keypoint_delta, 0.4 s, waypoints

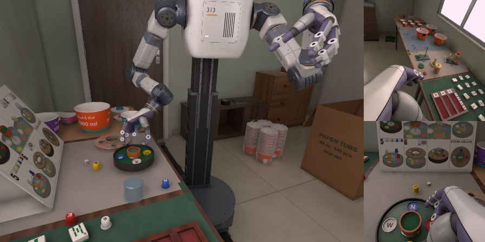R -167 370 715, 5 83 -56, -100 0 -9, 49, tips 15 3 124, 15 90 125, 6 44 74, -10 41 66, -21 39 60. L 242 16 488, -71 67 -20, -32 -6 95, 96, tips 15 12 123, 21 -106 124, 4 -106 125, -13 -107 122, -28 -104 102. Base. Camera 1200, 1 36 93, 100 -3 0

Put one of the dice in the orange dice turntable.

R497496587489510523541510515t502519483i502482483m500500500r500500500l500500500 L500500501 B500500500
